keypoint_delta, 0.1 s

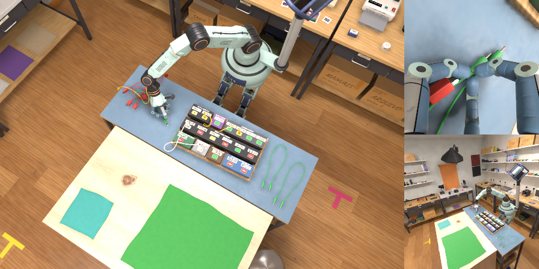R -188 1621 782, 27 82 -50, -58 -28 -77, 8, tips 0 -11 132, 12 7 132, -9 7 131. Base. Camera 1626, 2 92 38, 100 -2 0

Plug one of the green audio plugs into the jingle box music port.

R501507498496497494505501506t500503498i495497497m502497499 B500500500
